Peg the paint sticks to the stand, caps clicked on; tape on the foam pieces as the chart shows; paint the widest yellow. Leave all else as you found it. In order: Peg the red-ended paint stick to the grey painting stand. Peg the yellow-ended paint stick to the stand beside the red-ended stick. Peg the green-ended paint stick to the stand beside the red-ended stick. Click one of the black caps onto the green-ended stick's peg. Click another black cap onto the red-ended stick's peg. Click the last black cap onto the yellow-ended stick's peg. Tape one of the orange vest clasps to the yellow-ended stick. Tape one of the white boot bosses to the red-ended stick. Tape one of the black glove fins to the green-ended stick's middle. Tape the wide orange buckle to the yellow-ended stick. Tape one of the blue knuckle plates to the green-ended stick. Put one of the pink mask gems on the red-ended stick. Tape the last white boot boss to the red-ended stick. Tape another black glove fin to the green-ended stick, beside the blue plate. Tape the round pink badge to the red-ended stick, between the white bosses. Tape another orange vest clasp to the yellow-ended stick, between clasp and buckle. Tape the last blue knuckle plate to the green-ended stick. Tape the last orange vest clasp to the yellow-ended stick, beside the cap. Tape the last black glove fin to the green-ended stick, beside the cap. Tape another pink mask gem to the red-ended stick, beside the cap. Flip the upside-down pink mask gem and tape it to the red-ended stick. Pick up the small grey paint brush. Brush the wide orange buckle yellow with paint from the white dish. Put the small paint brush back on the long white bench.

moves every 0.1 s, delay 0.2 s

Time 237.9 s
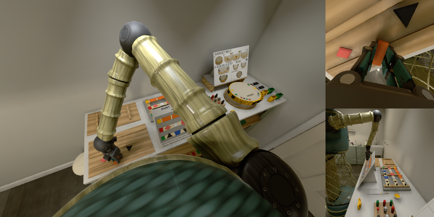C550 R427693308500600500595500468024e477539361 E473550

hold
hold
hold
R500491500e506495502
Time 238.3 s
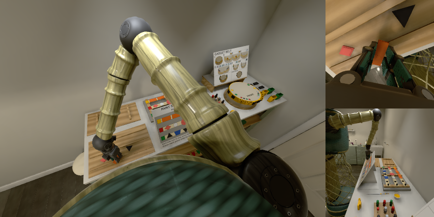C550 R427691308500600500595500468024e478538361 E473550

R501482503
R507476516500504500500
R515475531500508500500
R521483546500511500500e546484519
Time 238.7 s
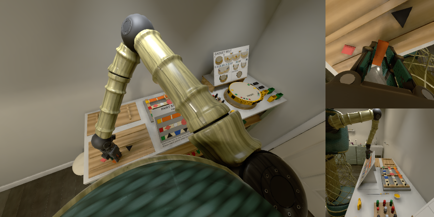C550 R428685309500600500594500467024e483532362 E473550

R526494555499513500500e551493523
R529500557499513500500e549498521
R530500557500513500500e549498518
R531500556501513499500e548498515
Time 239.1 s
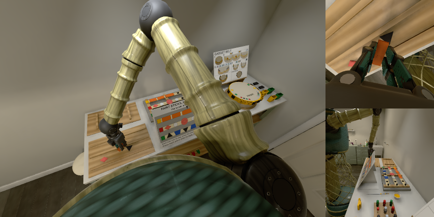C550 R437680329499600499587500451024e503528371 E473550

R532499555501512499500e547499513
R532499555500511500500e547500511
R534500555500511500500e547501509
R535500553501510499500e547503508
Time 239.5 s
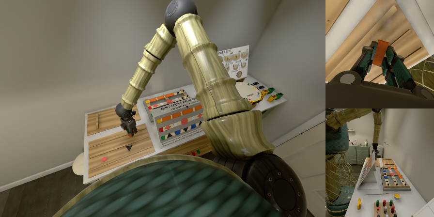C550 R451679354500600499577500436024e525528377 E473550

R535499553501509499500
R536500551500508500500
R537500552501508500500e544506503
R539500552501508499500e543508502
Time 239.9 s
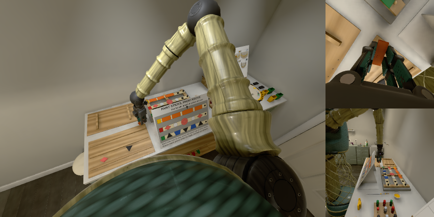C550 R464679374500600499568500427024e540529379 E473550

R539500549500507499500e541508500
R540500549500506500500e539509499
R541500549501506500500e538510498
R542500548501506499500e535511498
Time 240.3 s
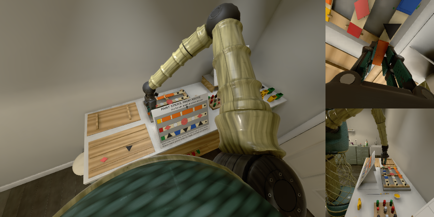C550 R482679398499600499558499419024e563533380 E473550

R542500547501505499500e533512497
R541500547501505500500e530512497
R542500547500505500500e527513497
R542499548500505499500e523513497
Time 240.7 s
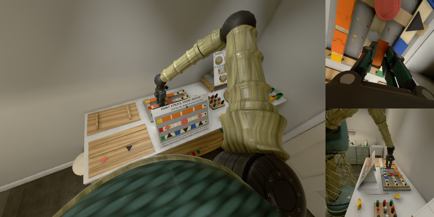C550 R498679417500600499552500415024e575537379 E473550

R542500548501505499500e520516498
R542500547501505500500e518516498
R542500547501505500500e514516499
R540501545501505500500e510517500
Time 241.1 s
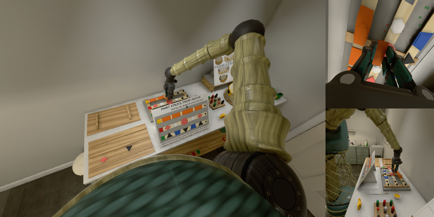C550 R519679440500600499545499411024e588546377 E473550

R536503540501504499500e505518502
R524508527501503499500
R512511514
R503508504
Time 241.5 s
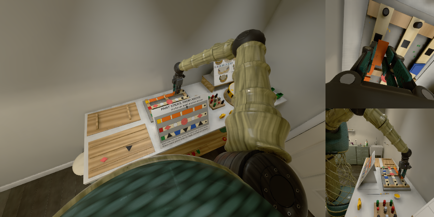C550 R535680458499600499539499408024e590554378 E473550

hold
R499499499
hold
R499501499
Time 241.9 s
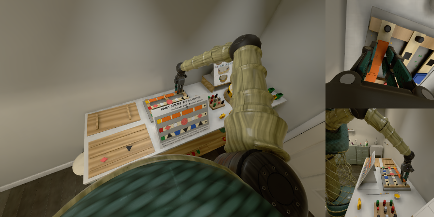C550 R537683461500600500538500408024e590556378 E473550

R499505500
R500509499
R500510499
R499508500500501500515
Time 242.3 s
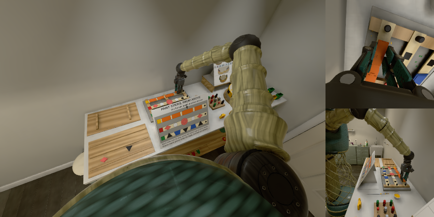C550 R537685461500600500538500408024e589557379 E473550

R499504500
hold
hold
hold
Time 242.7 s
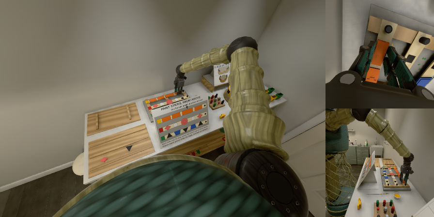C550 R537688461500600500537500407039e588558379 E473550

R499497499
R499494499
R499493499
R499493500
R500495500
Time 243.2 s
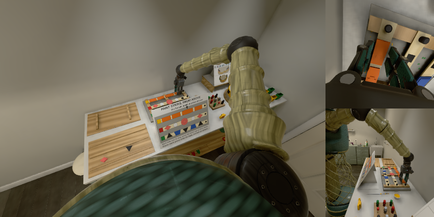C550 R536687461500600500538500407039e588557379 E473550

hold
hold
R499499499500500500475
hold
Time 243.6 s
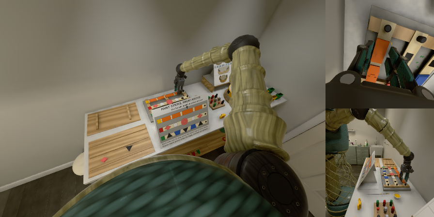C550 R537685461500600500538500407039e589556379 E473550

hold
hold
R500500500
R500502500
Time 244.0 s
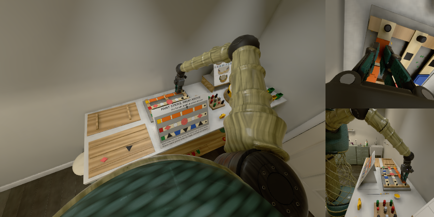C550 R536685461500600500538500407014e589556379 E473550

R499504500
R499505499
R499505499
hold
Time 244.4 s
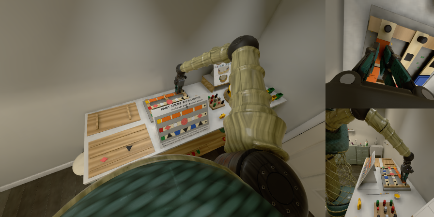C550 R536686461500600500538500407014e588557379 E473550

hold
R500497499
R498489497500499500500
R490481489500496500500e507486495
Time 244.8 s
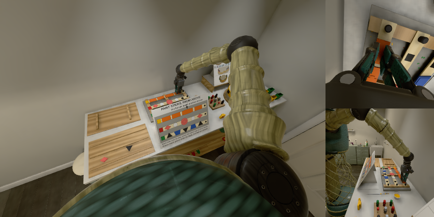C550 R536687461500600500538500407014e588557379 E473550

R480477478500492500530e507483495
R470485466500488500500
R462494458500485500500
R459500455499484500500e491486500
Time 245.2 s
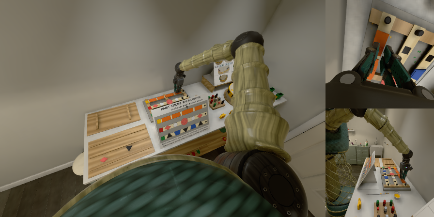C550 R531679455500600500545500411028e590550377 E473550

R458500454499484500500e489489501
R458499453499484500500e485489502
R459499453499484500500e484489502
R458499453499483501500e481490503
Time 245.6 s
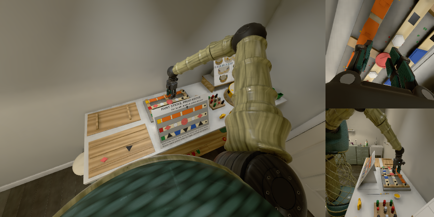C550 R514679435500600500565500424044e585543377 E473550

R459500454500483501500e479490503
R459499454500483500500e474491504
R459499453499484500500e472493504
R459499454499484500500e470494504
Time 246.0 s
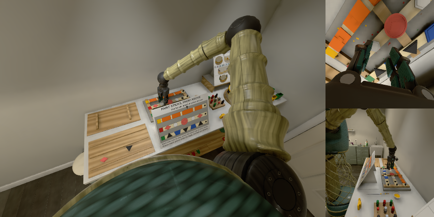C550 R497679415500600500582500442044e575539379 E473550

R459500453499483500500e467494504
R459499453500483501500e465494503
R461500452500484501500e464495502
R463500451499484500500e461496501
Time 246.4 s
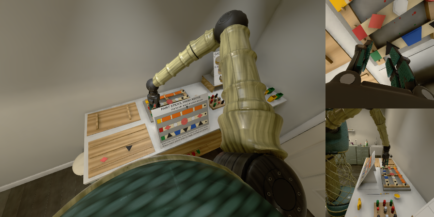C550 R479679395500600500593500464044e561536381 E473550

R464500450499483500500e460496500
R466501449500483500500e460497499
R469502446500484500500e459499498
R471502445499484501500e460500497
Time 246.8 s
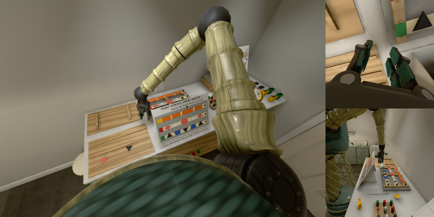C550 R463679374500600500599500489044e543534381 E473550

R473502445499483501500e461500496
R475502444500483500500e458501494
R478503444500484500500e457502492
R481503445499485501500e459503491
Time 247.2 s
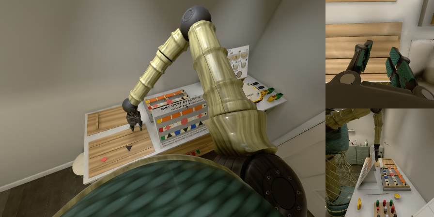C550 R451680351500600500599500514044e524534379 E473550

R485503450499487500500e462504491
R490502463500490500500e472504493
R493501477500494501500
R497501489499497500500
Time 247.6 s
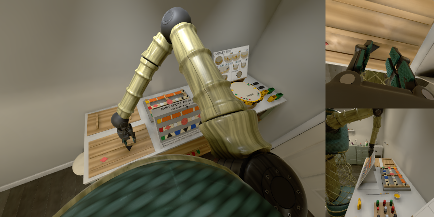C550 R444682329501600500594499534044e508535375 E473550

R499500497499499500500
hold
hold
R499508501500502500460
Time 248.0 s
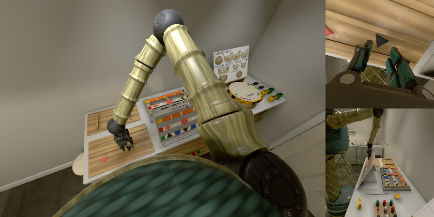C550 R443682324500600500593500538044e506535374 E473550

R499516502500504500460
R498524504500506500461e494521504
R497527505500507500500e493524504
R498522503e496520504
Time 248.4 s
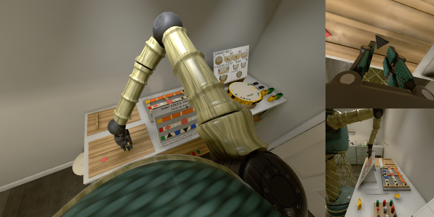C550 R442686325500600499594500534004e504540376 E473550

R500514500
R500510499
R500508500
R500505499500498500500
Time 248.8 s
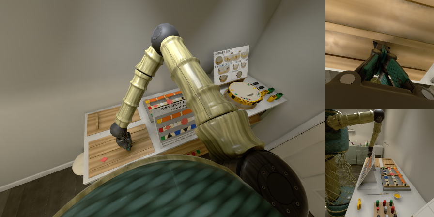C550 R442695326500600499596500530000e502547376 E473550

R501502498500494500500
R502501498500491500500
R502501497500490500500
R501501497500491500500
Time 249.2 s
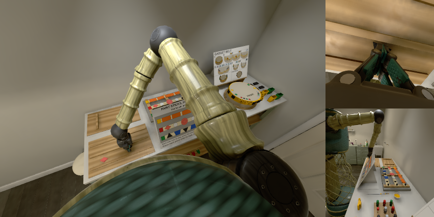C550 R442697326500600500594500535000e501547376 E473550

R501500497500492500500e498500499
R500500498500495500500
hold
hold
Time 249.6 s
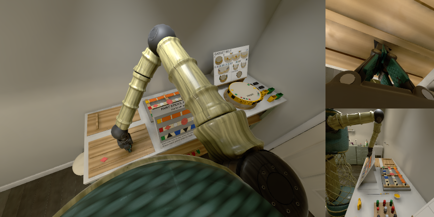C550 R442697325500600500589500546000e500546375 E473550

R500496500
R500489499500501500540
R500480497500504500540
R501476495500507500540e509483499
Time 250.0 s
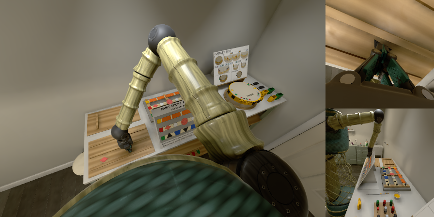C550 R443695325500600500588500547000e501544375 E473550

R501479495500506500540e509487500
R501486497500504500520
R500493498
R500498499499501500500
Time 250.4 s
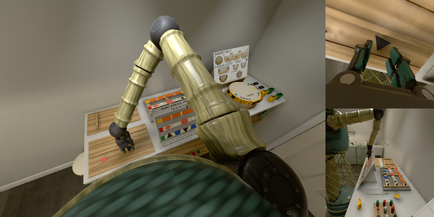C550 R443687323500600500592500539061e503538375 E473550

hold
hold
hold
R498508503500502499500
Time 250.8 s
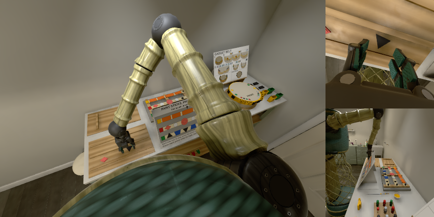C550 R443686323500600499592501538061e504538375 E473550

R497516507501503499500
R497521507500503500500
R498521506e498519504
R499518504500501500500e499517504
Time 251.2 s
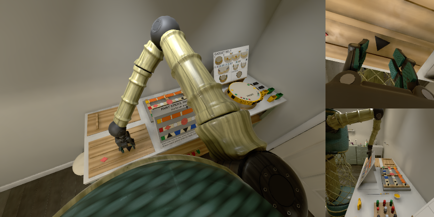C550 R442690325501600500593500535061e502542375 E473550

R500515502501501500500
R500508500
hold
hold
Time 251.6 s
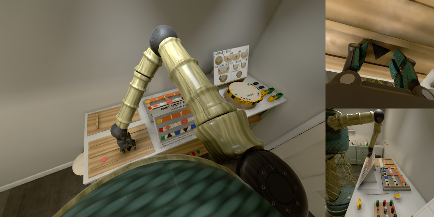C550 R441697326500600500594500534061e501547376 E473550

R500499500500500500470
R500500500
hold
hold
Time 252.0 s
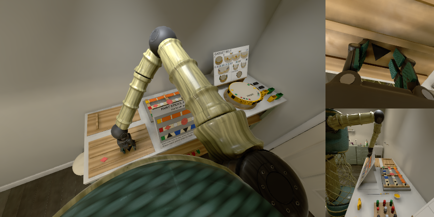C550 R442697326500600500594500534056e501548376 E473550

hold
hold
R500500500
R500495500
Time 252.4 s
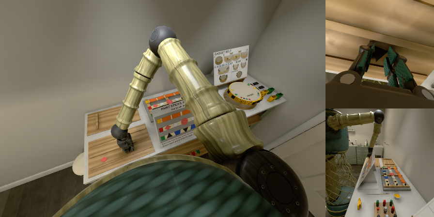C550 R442697326500600500594500534032e501548376 E473550

R500490500
R500487499
R500488499
R499492500
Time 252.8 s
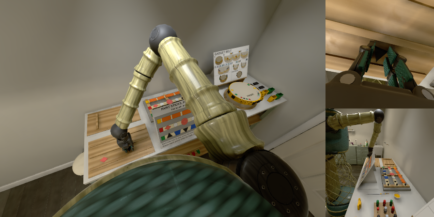C550 R442695326500600500594500534032e501546376 E473550

hold
hold
hold
R500492500e507496502
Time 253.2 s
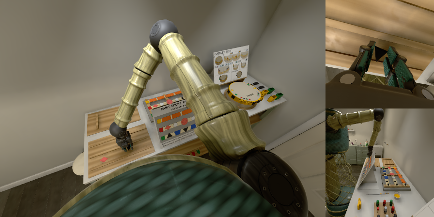C550 R442692326500600500594500534032e502543375 E473550

R501483502500501500500
R504473513500506500500
R508470525500513500500
R514479541500522500500e543485508
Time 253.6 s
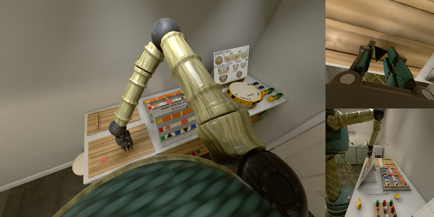C550 R442687327500600500595500532032e507538375 E473550

R520492553499529500500e548496511
R523500558499532500500e547501511
R524501556500532500500e543501508
R526500552501532499500e542501506
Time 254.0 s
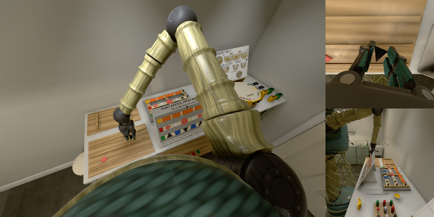C550 R449680346500600499600500497032e526534379 E473550

R528499551501532499500e540501504
R531499548500531500500e538499502
R532500547500532500500e538499501
R534500545501532499500e536500500
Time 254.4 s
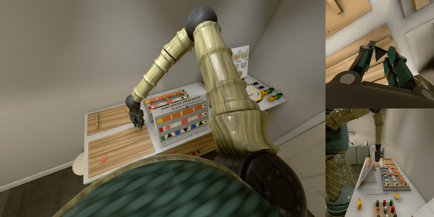C550 R460679369500600499587500451032e544534381 E473550

R536499542501532499500e535501499
R537499540501532500500e535498497
R540500538500532500500e534499496
R542500536500531499500e535499495
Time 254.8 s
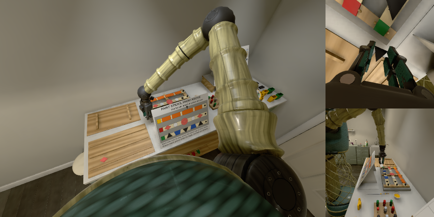C550 R475679388499600500555500416032e560535380 E473550

R544499534500532499500e533501495
R545499531500532499500e534498493
R547500528501531499500e533498492
R549500526501531499500e533499491
